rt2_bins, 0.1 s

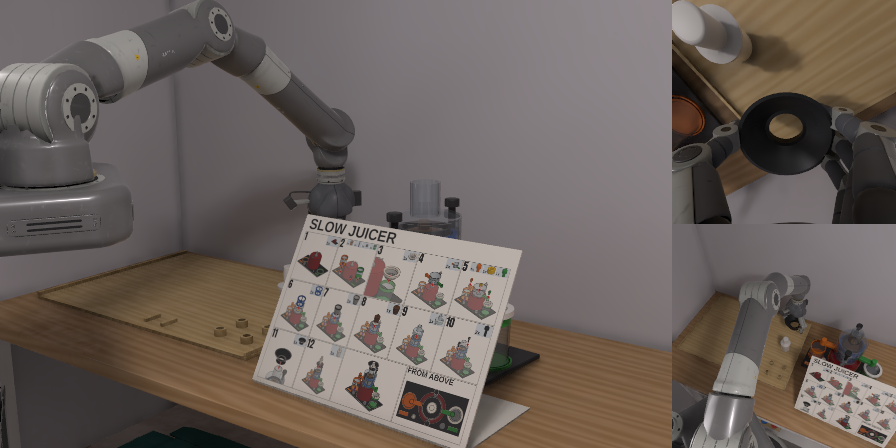R 617 438 92, 0 0 -100, 7 100 1, 94, tips 0 -62 175, 30 46 177, 0 55 177, -30 46 177. Base. Camera 63 -1300 595, 30 93 -22, 95 -31 -2

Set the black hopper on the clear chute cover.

0 124 115 145 128 128 128 122 128 128 128 128 128 128 128 128 128 128 128 128 128 128 128
